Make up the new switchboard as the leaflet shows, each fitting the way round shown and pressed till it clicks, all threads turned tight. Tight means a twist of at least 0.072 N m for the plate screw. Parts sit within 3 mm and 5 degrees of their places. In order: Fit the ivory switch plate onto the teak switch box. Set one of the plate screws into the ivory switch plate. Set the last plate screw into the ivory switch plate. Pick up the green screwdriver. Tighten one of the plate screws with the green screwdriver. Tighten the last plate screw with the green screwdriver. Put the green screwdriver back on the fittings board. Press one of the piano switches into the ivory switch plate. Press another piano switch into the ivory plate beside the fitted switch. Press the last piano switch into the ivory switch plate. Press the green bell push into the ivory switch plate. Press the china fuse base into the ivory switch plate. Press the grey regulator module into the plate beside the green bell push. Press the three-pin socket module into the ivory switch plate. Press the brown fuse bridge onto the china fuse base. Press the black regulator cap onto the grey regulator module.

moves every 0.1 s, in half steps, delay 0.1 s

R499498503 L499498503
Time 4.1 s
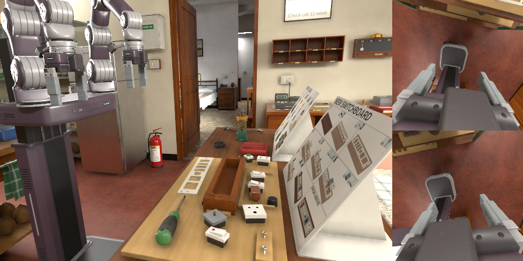C514 R410521427501600500475500403094e368422461 L443517491500600500474500403094e403426538

R499494503 L499494503
R498482501e500484500 L498482501e500484500
R498466501e502466499 L498468501e502466499
R499454503e500456500 L499456503e500456500
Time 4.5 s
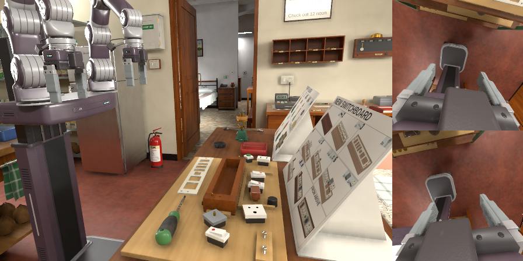C514 R410518427501600500475500403094e368420462 L443515491500600500474500403094e403425538

R499446503e496456505 L499446503e497456504
R499448503e496458505 L499448503e497456504
R499456503e500458500 L498456501e500458500
R498460501e502458499 L498460501e500460500
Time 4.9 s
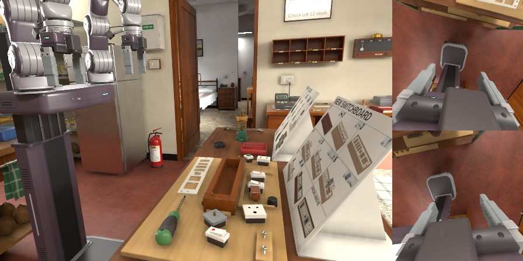C514 R410507427501600500475500403094e367409462 L443503491500600500474500403094e403413538

R498460501e502458499 L499460503e500460500
R499458503e500460500 L499458503e500458500
R499458503e502460499 L498458501e500458500
R499468503e504460495 L498468501e503462496
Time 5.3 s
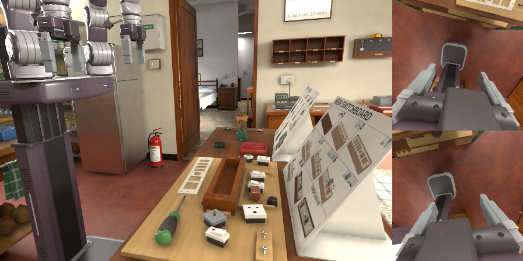C514 R410498427501600500475500403094e367400462 L443494491500600500474500403094e403404538

R498482501e506472494 L499484503e504474495
L499496503
hold
R499498503
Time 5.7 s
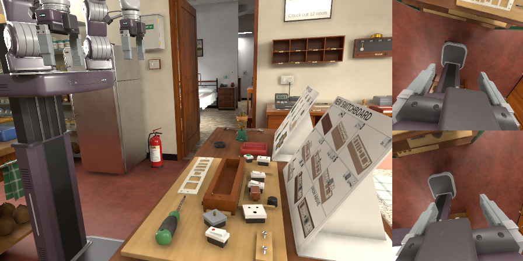C514 R410496427501600500475500403094e368396461 L443492491500600500474500403094e403401537

hold
hold
B503498500
B509493500
B517485499
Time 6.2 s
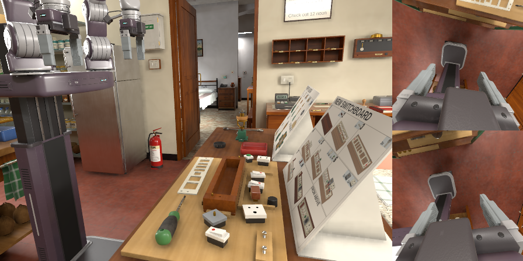C514 R410496426501600500475500403094e370396460 L443492491500600500474500403094e405401536

B526478499
B533473499
B539468498
B544464498
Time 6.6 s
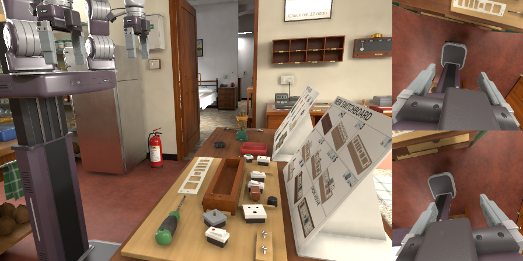C514 R418496416501600500475500403094e377396450 L450492480500600500474500403094e412401526

B548461498
B550459498
B551457498
B551458498
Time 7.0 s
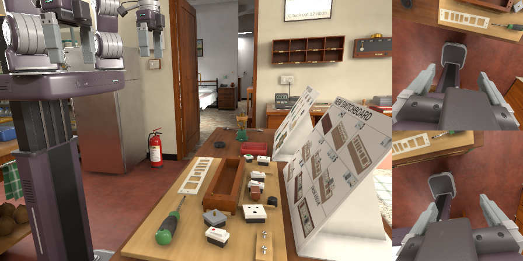C514 R435496391501600500474500403094e396396423 L468492455500600500474500404094e432401498

B549459498
R499498503 B546462498
B541466499
B536471499
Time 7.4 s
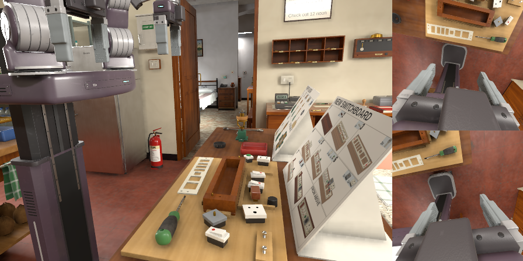C514 R451496367500600501474501403094e411396401 L484492431500600500473500404094e447400477

B529476499
B522482499
B513489499
B505496500
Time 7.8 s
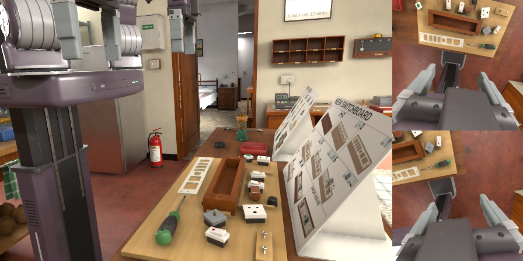C514 R459496355500600500474501404094e418396391 L493492419500600500473500404094e454400466

hold
hold
hold
hold
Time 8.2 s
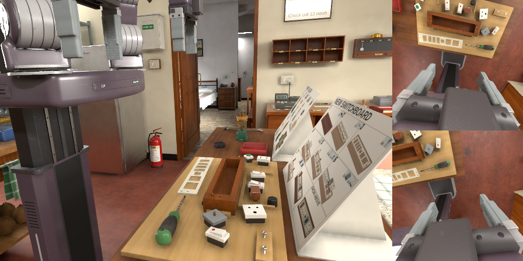C514 R459495356501600500474500404094e418396391 L492492419500600500473500404094e454400466

hold
hold
hold
hold
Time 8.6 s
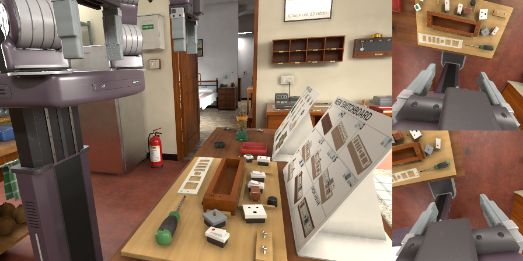C514 R460496355501600500474500404094e418396390 L493492418500600500473500404094e454401466

R511514512 L499518510500510500500
R530534520500500500493 L501542518500522500496
R549556530 L506570527500536500500
R562574541500500500493 L507590533500546500500
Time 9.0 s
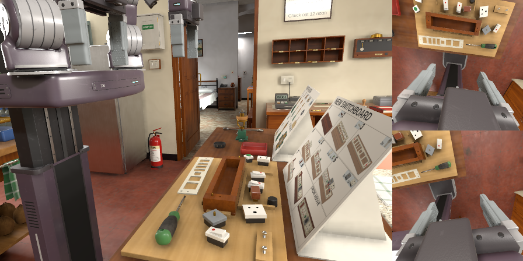C514 R464501357500600500474500404087e425398387 L493498421500600500462500408090e457402464

R570582546 L506600535500552500500
R570582546499500498495e597536480 L506602538499552498495
R568582547e599544488 L504602539499552498500
R568582547501500497495e598552495 L504600539499552498497
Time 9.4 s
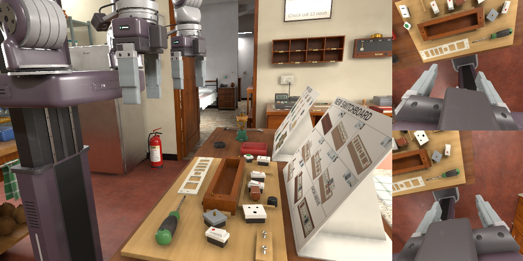C514 R479519366499600500473499404077e446406382 L495521429500600500430500429085e466409459

R567582545 L504600539499552498500
R567580545501500497494 L503600537499554498500
R567582545 L505602536499554498500
R567582545501500497496 L506602538499552498495
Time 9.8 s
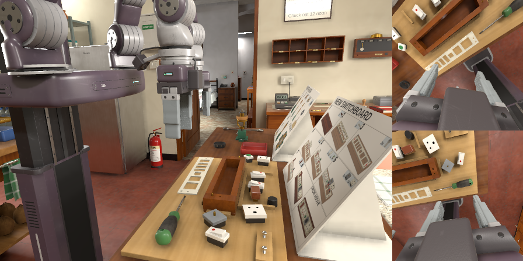C514 R492535375499600500473499404066e461416383 L496541436499600500409499458082e475419454

R566578543 L506602538499552498500
R559570540 L505600536501552497500
R545554530 L504594535501550497500
R527534519e516528507 L503586530499544498497e553580495
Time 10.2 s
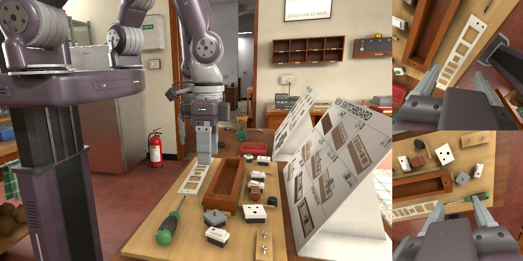C514 R507552383499600500473500404062e476432388 L497563444500600500400500496077e487436451

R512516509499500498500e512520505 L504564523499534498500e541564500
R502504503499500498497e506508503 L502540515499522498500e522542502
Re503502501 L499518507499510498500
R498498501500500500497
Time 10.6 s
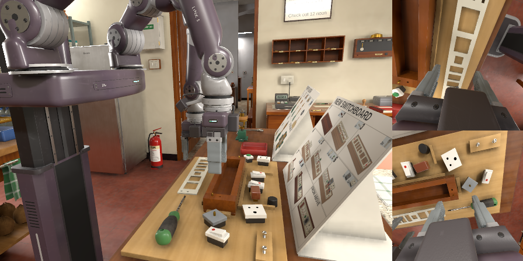C514 R510557386500600500473500404062e479437389 L498579449500600499403500523074e496451451

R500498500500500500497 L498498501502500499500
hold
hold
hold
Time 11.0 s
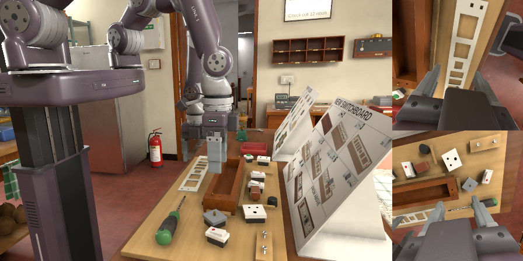C514 R511557386500600500473500404059e479438389 L498579450500600500403500524074e496451451

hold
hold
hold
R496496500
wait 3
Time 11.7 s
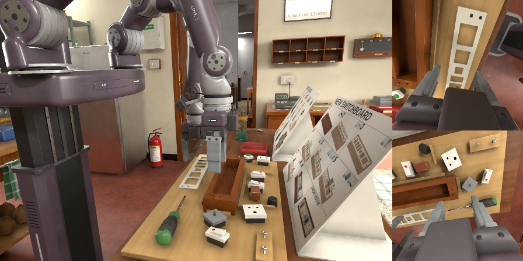C514 R510557386500600500473500404059e479437389 L498579449500600500403500523074e496451451

L497512515
L499526531500500500497
L499534535
L499536531
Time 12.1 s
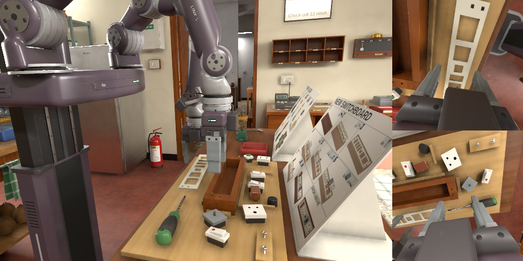C514 R510556386500600500473500404059e479437389 L498584454500600500403500524071e499456454

L499534519
L500528509
L498516504
hold
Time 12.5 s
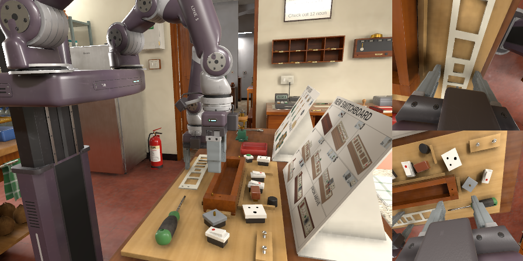C514 R510556386500600500473500404059e479437389 L498590457500600500403500524071e501462456

hold
hold
R498498501
L498500501500500500460
L498500501500500500460
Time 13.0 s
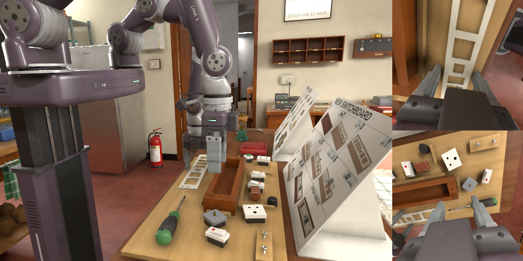C514 R510556386500600500473500404059e479437389 L498590457500600500403500524069e501462456

L497500499500500500460
L497500499500500500490
L498500501500500500490
L498500501500500500490
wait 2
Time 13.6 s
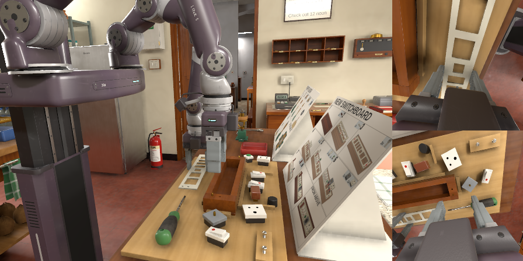C514 R510556386500600500473500404059e479437389 L498590457500600500403500524057e501462456

hold
hold
L499476498
L502452492
L523442464
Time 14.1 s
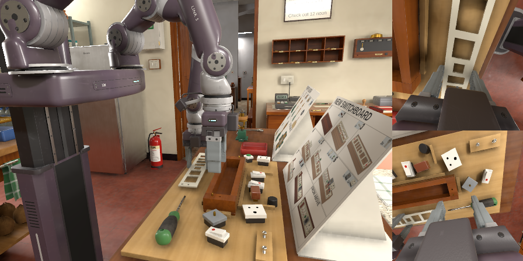C514 R510557386500600500473500404059e479437389 L499585456500600500403500524057e500457456

L544446431500502500500
L557460410500504500500
L563476404
L561484405499504498500
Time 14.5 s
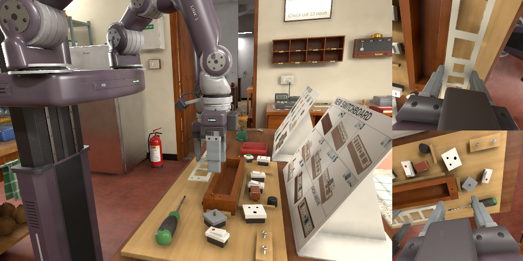C514 R510556386500600500473500404059e479437389 L510576439500600501403500525057e496450448

L556486413
L541494435
L524500461
L511502482
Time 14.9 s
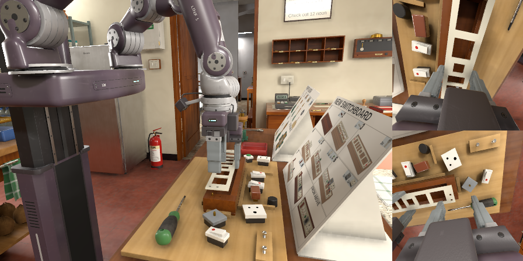C514 R510557386500600500473500404059e479437389 L519575425500600500404500527057e496453443

hold
hold
hold
hold
L498502504501502502500
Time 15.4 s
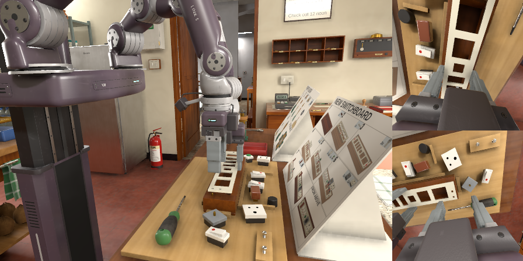C514 R510556386500600500473500404059e479437389 L520576423500600500404500527057e496454442

L498506505
L499508503
L498508501
L498508501
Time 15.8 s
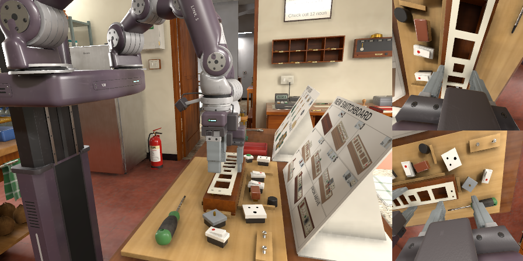C514 R510556386500600500473500404059e479437389 L520577424499600500404499527057e496456443

L498508501
L498508501
L498508501
L498506501
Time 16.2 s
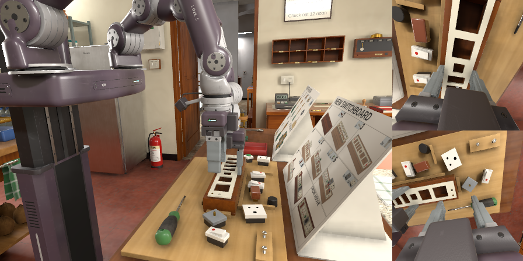C514 R510556386500600500473500404059e479437389 L520580424500600500404499527057e497458442

hold
hold
R507508489500500500497
R520518475500500500490
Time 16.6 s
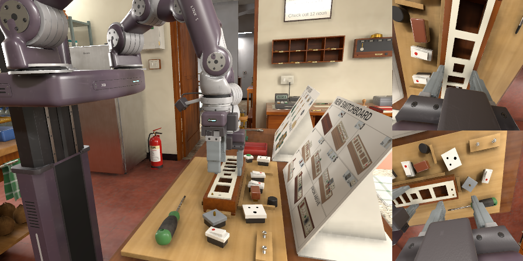C514 R511557385500600500473500404056e480438389 L520580424500600500404500527057e497459442

R535532457
R547542441500500500492
R552548434
R552548434499500498494
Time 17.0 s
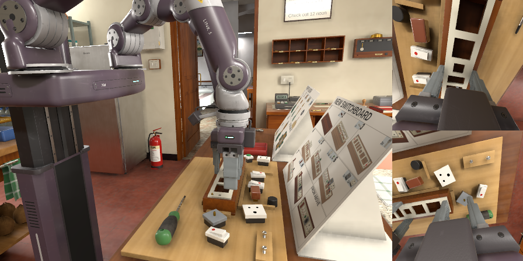C514 R521566373499600500473500404041e484450381 L520580424500600500404500527057e497459442

R551546439
R545540445499500498497
R532528459
R520516475
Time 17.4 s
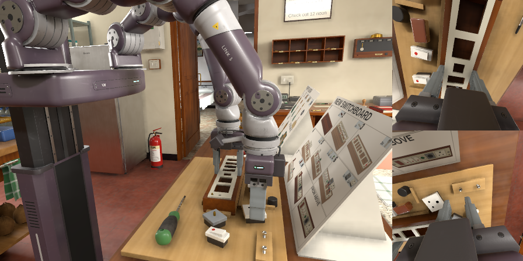C514 R530575361499600500473500404032e487465374 L520580424500600500404500527057e497458442

R510508490
hold
R498498501
hold
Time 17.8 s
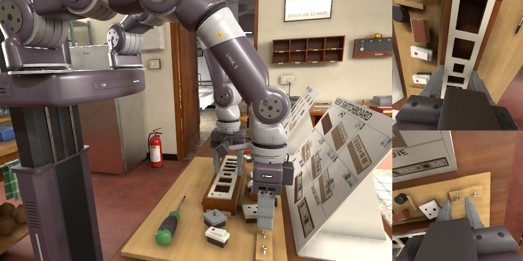C514 R532576360500600500473500404032e487467373 L520580424500600500404500527057e497458442

R498500501500500500489
R500514500
R501528502499502498497
R499532503
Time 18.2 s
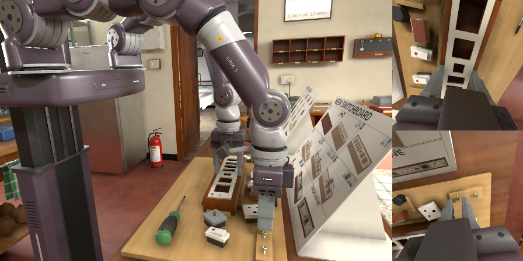C514 R532579360500600500473500404020e487471373 L520580424500600500404500527057e497458442

R497526502
R498514501
hold
R498498501
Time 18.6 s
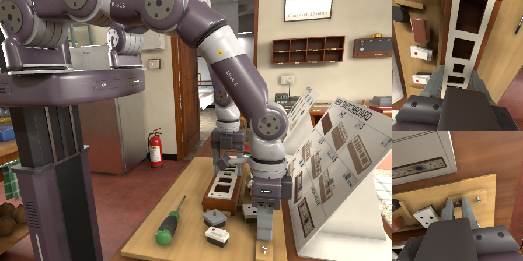C514 R532583360500600500472500404020e487474373 L520580424500600500404500527057e497458442

R498498501500500500480
R498498501
hold
hold
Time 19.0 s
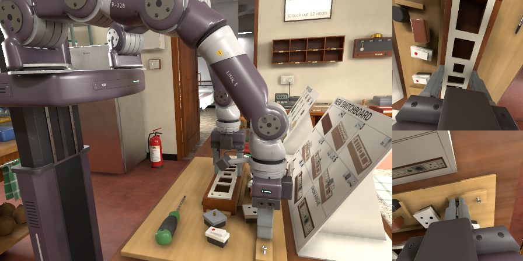C514 R532583360500600500472500404008e487474373 L520580424500600500404500527057e497458442

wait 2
R498482501 L498500501500500500512
R499464503499500498500 L498498504
R502458515497498490500 L497480511500496500500
R504462535495498482500 L499458523500488500496
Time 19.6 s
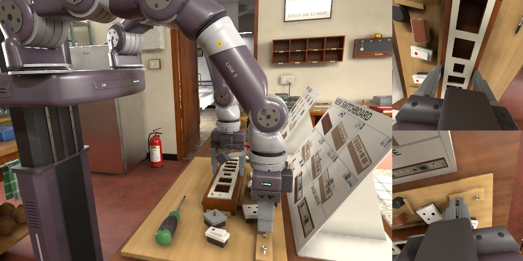C514 R532578361504600499473500404008e487467374 L520579425500600500403500526069e497457443

R502470572494500478500 L502456561500468500500
R503480606495500480500 L506466600500448500496
R503484623496500481500 L510474619500438500500
R504486624500500484500 L510480623500436500497
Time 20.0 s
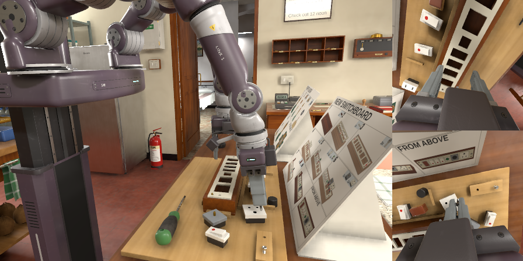C514 R533573377517598495473499404008e487459383 L521571439500600500400500499061e498449451

R500488622504500486500 L509480621500434500500
R497490621505500493500 L508480620501434502496
R496488622505500497500 L508480620503434501500
R496488622504500500500 L509478621503436501496
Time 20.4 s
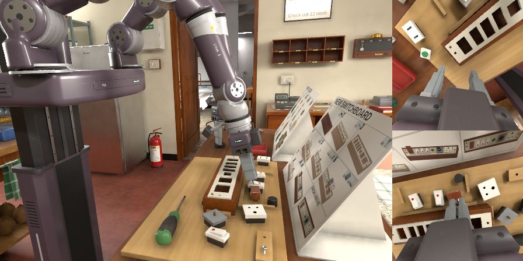C514 R534571407525597496473504404008e484455405 L524567468500600499416499446054e503442474

R495490620503500505500 L509478621502436499500
R495490620501500511500 L508480620502436499497
R492490620499500514500 L510480614503436501500
R493490617498500517500 L509480605503442501500
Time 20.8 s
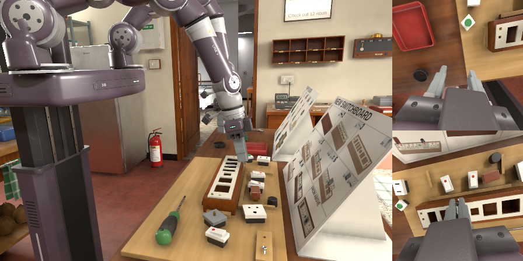C514 R533569434519598497472502404008e482457421 L527562494500600499450499413047e503438493

R494490611496500521500 L505484582502456499500
R494492602492500523500 L503490554502470499500
R492500571491500521500 L502494524
R492506534492500518500e505562525 L500496504503496501500
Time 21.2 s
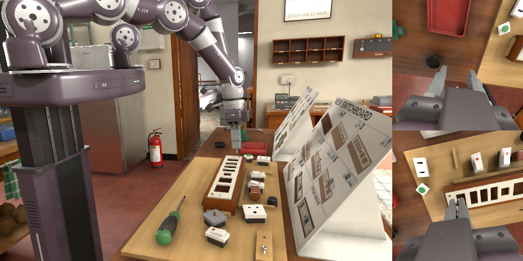C514 R532567456503600491473492404008e481470434 L528560507500600499472499404047e501438502

R493506511495500512500e507536512 L499498498
hold
hold
hold
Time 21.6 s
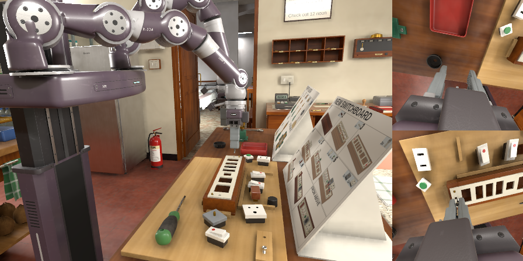C514 R531568457497599489473489404008e482474435 L528560507500600500472500404047e501438501

R497510502
R495520503502500499500
R496518500
R497508499
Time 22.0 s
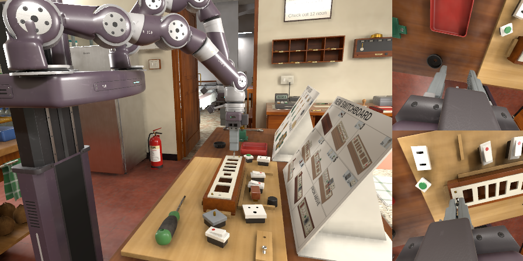C514 R531572458498599489473489404008e482477436 L528560507500600500472500404047e501438501

R497502499
R497500502502500499500
R497500502504500500500
R497500499508500498500
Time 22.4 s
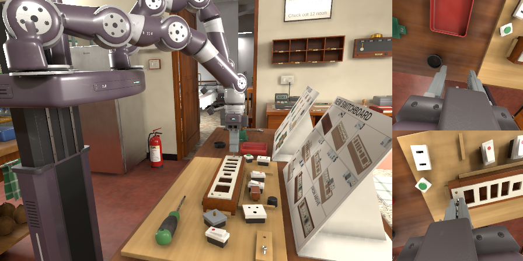C514 R531573458498600491473491404008e482477435 L528560507500600500472500404047e501438501

R498502497516500496500
R496502493519500494500
R496502493
R496502498504500500500
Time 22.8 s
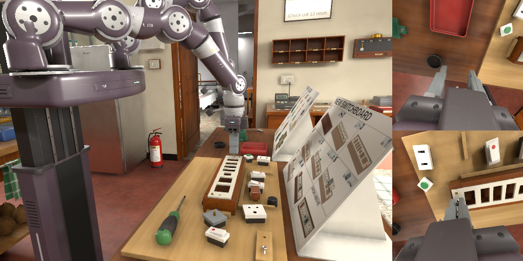C514 R531573458501600501473501404008e483472433 L528560507500600500472500404047e501438501

hold
R497504499
hold
hold
R497494499506500499500
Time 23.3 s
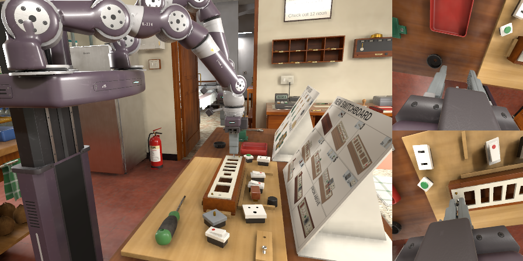C514 R531573458501600502473502404008e483471433 L528560507500600500472500404047e501438501

R496484498514500497500
R496476498516500496500
R494478497514500497500
R496484498
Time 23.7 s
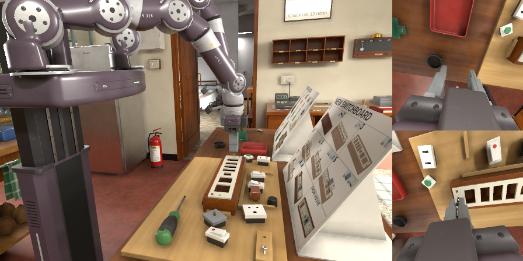C514 R530570458504599512474513404008e484464430 L528560507500600500472500404047e501438501

hold
hold
hold
hold
